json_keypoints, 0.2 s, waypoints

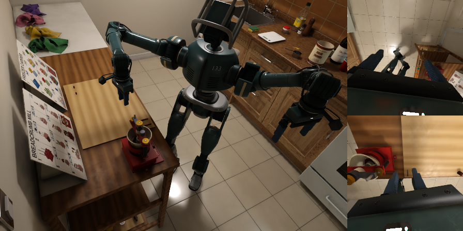R 451 -257 254, 0 1 -100, -40 -92 -1, 37. L 438 432 433, 0 0 -100, 72 -69 0, 110. Base. Camera 1095 266 989, -66 -27 -71, -47 88 10
{"right": {"points": [450.3, -257.8, 374.2, 461.9, -230.7, 254.5, 439.3, -282.7, 253.9]}, "left": {"points": [438.1, 431.1, 553.1, 485.2, 386.7, 432.9, 391.2, 476.6, 433.3]}, "base": [0.0, 0.0, 0.000]}

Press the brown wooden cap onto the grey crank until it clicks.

{"right": {"points": [376.9, -330.8, 324.2, 382.6, -302.4, 204.4, 369.9, -357.6, 204.1]}, "left": {"points": [437.6, 432.2, 553.4, 484.5, 386.8, 433.6, 390.7, 476.8, 433.3]}}
